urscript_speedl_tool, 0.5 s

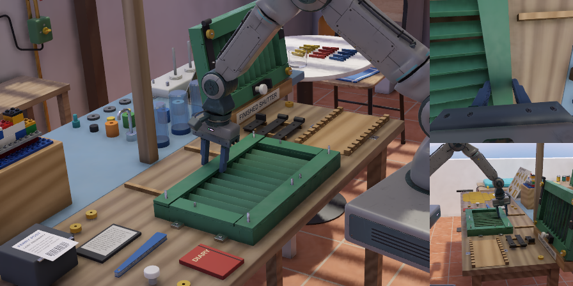R -50 776 1645, -12 99 8, -82 -14 56, 44. Base. Camera 1608, -2 40 92, 100 6 0

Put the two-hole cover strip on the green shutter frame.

speedl(in_tool([0.000, 0.000, 0.000, 0.00, 0.00, 0.00]), a=5)
rq_move(120)
set_base([0.000, 0.000, 0.000])
